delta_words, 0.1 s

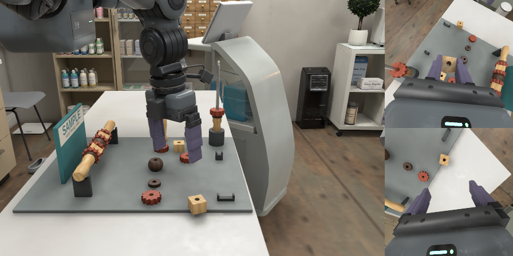R -33 291 635, 9 100 0, 72 -7 -69, 94. L -45 276 986, 26 67 -69, -94 0 -35, 33. Camera 476, 0 36 93, 100 0 0

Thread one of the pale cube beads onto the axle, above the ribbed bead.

R right 0 tipaway 0 L right 20 up 41 away 18 ccw 6 close 33
